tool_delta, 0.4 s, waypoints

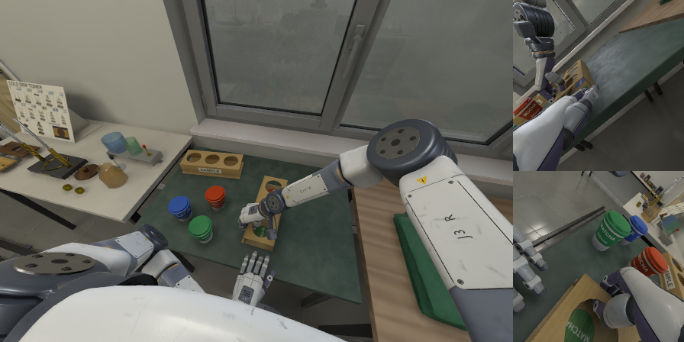R -18 651 292, 6 100 0, -99 6 16, 0, tips 19 54 117, 21 66 125, 4 65 124, -13 63 122, -27 63 109. L -1 685 102, 8 97 23, -32 24 -92, 21, tips 56 -104 74, 27 -144 97, 6 -135 118, -18 -145 98, -40 -124 84. Base. Camera 1397, 0 74 68, 100 0 0

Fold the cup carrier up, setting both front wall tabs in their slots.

R500499506502500500500t502518488i499484495m500494498r500499500l500500500 L500505497500500500508t500500500i500500500m498482484r500501500l500499499 B500500500
